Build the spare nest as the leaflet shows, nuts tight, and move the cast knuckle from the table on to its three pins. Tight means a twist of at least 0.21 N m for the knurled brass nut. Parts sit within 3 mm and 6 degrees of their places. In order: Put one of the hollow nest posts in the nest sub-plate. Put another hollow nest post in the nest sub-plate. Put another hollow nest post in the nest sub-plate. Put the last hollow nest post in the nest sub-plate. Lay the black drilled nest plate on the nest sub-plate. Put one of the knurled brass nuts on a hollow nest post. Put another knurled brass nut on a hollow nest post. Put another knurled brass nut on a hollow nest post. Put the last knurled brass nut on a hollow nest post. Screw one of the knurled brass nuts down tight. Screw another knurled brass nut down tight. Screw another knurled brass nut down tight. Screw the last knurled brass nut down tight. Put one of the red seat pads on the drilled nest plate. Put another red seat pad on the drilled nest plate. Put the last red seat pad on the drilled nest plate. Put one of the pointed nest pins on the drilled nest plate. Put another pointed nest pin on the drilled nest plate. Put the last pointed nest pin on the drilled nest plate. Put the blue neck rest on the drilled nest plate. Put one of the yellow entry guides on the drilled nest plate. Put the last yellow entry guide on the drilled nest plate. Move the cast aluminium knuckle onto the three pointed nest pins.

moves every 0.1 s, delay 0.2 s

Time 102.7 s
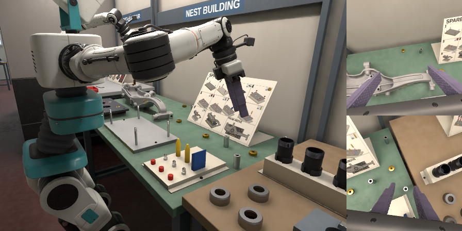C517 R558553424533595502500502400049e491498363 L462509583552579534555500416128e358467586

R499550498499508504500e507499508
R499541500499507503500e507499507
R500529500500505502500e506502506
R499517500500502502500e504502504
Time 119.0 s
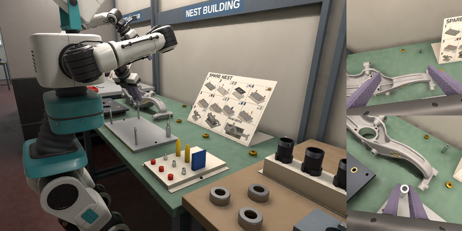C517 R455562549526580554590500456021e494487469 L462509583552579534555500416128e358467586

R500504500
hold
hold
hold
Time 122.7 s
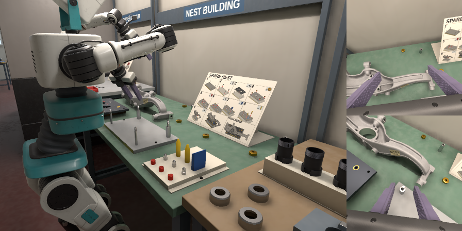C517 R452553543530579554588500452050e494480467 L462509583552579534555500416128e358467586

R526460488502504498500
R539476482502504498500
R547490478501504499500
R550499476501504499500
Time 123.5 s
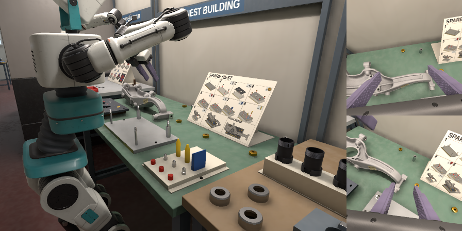C517 R485532528538575554582499443050e508477435 L462509583552579534555500416128e358467586

R550500475501503499500
R550500475501503499500
R550499475501504498500
R551499475501504498500
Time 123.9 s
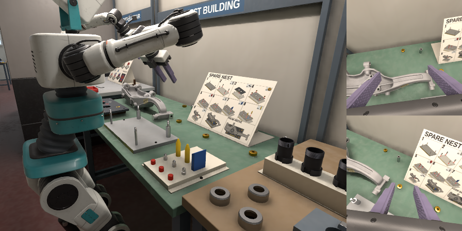C517 R504532519542573554580499440050e512483414 L462509583552579534555500416128e358467586

R551500475501503499500e495511462
R551500475501503499500e493508466
R550499475501504498500
R550499476501504498500
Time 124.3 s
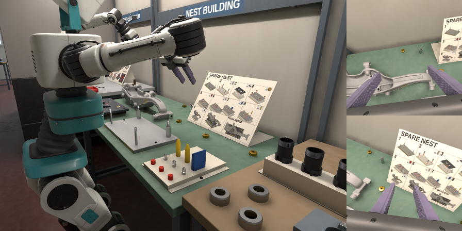C517 R526532508545572553577499436050e510488397 L462509583552579534555500416128e358467586

R551500475501503499500
R551500475502503499500
R550499475502504498500
R550499475501504498500e495504488
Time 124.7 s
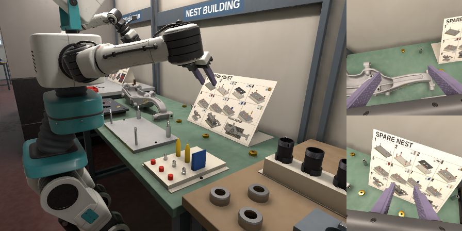C517 R549532497549570552574498432050e507493387 L462509583552579534555500416128e358467586

R550499475501503499500e496501492
R551499475501503499500
R551499475502504498500
R550499475502504498500
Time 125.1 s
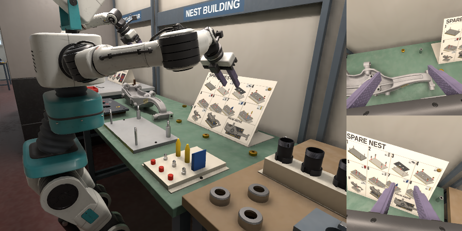C517 R571532486553568551570499429050e506495383 L462509583552579534555500416128e358467586

R550500475501504498500
R550500475501504498500
R550500476501503498500
R550501476501503498500
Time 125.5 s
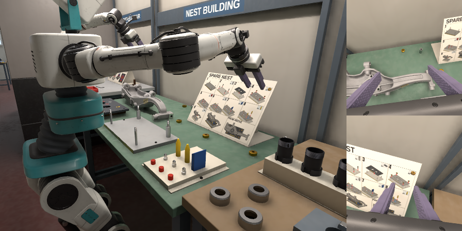C517 R593531475557566549566499425050e507497385 L462509583552579534555500416128e358467586

R549505476501504499500
R539520481502504499500
R526537488502504498500
R513550494501504497500e501517502
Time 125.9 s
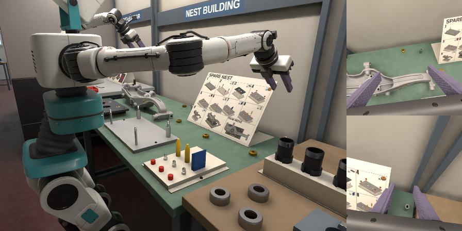C517 R616535464560564548562500422050e511499394 L462509583552579534555500416128e358467586

R505554498501504498500
R501555500501504499500
R500555501501504499500
R500547500501503498500
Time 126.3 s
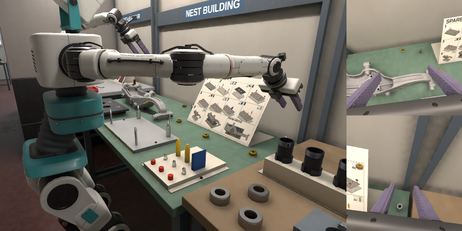C517 R620555462564562545558500419050e511508395 L462509583552579534555500416128e358467586

R500537499501502499500
R500521500
R500508501
hold
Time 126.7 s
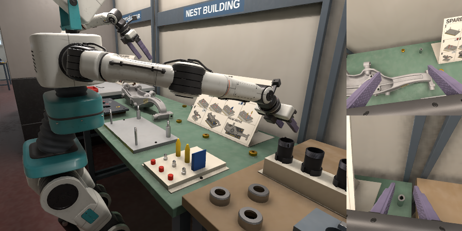C517 R620573462566561544555500416050e511514397 L462509583552579534555500416128e358467586

hold
R499511500
R499522501
R500527501
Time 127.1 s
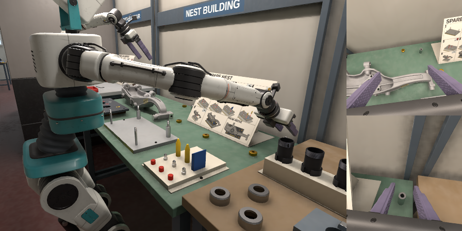C517 R620575462567560544555500416050e511515397 L462509583552579534555500416128e358467586

R500523501
R500514500
R500505500500500499500
R500500500
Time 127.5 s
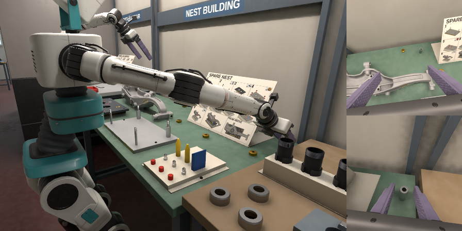C517 R619585462566561544555500416050e511521400 L462509583552579534555500416128e358467586

R499500500500500500460
R500500500500500500460
R500500500500500500460
R500500500
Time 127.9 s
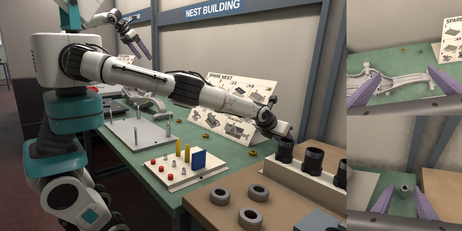C517 R619585463567560544555500416050e511521400 L462509583552579534555500416128e358467586

R500500500500500500471
hold
hold
hold
R495486499500499500500
